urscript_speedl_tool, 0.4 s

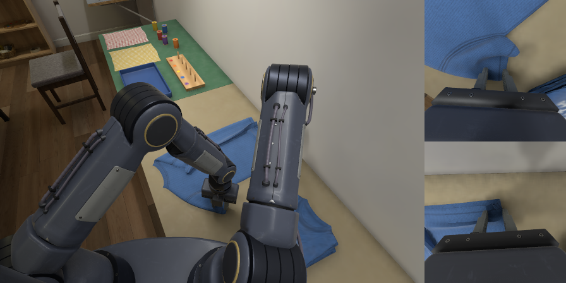R 251 762 598, 16 98 8, 48 -1 -87, 32. L 14 763 375, 0 100 0, 97 0 -24, 32. Base. Camera 1559, -1 75 66, 100 2 0

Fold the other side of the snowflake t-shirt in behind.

speedl(in_tool([-0.001, 0.000, 0.010, 0.00, 0.00, 0.00]), a=5) # right
rq_move(180) # right
speedl(in_tool([-0.001, 0.002, 0.011, 0.00, 0.00, 0.00]), a=5) # left
rq_move(181) # left
set_base([0.000, 0.000, 0.000])
